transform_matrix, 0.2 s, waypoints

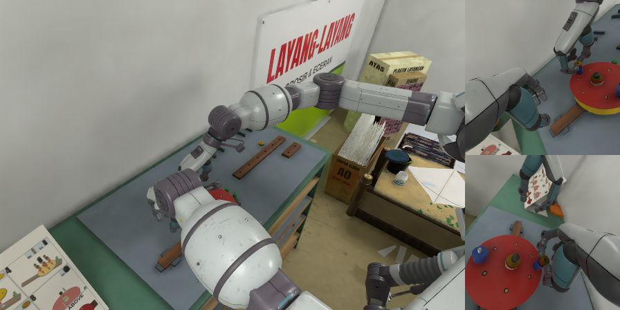R 849 186 953, -1 1 -100, 57 82 0, 0, tips 11 42 133, 39 70 134, 8 56 87. L 833 373 1002, -1 0 -100, -89 45 1, 34, tips 21 -31 153, 34 -85 154, 9 -86 154. Base. Camera 499 808 1677, 27 -73 -63, -92 -39 7
right matrix: -0.824 0.566 -0.007 0.849 0.566 0.824 0.007 0.186 0.009 0.002 -1.000 0.953; gripper: 0.000; thumb: 0.011 0.042 0.133; index: 0.039 0.070 0.134; middle: 0.008 0.056 0.087
left matrix: -0.450 -0.893 -0.014 0.833 -0.893 0.450 0.002 0.373 0.005 0.014 -1.000 1.002; gripper: 0.034; thumb: 0.021 -0.031 0.153; index: 0.034 -0.085 0.154; middle: 0.009 -0.086 0.154
base: 0.000 0.000 0.000

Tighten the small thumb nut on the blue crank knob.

right matrix: -0.824 0.566 -0.007 0.849 0.566 0.824 0.007 0.187 0.009 0.002 -1.000 0.953; thumb: 0.017 0.046 0.132; index: 0.035 0.067 0.132
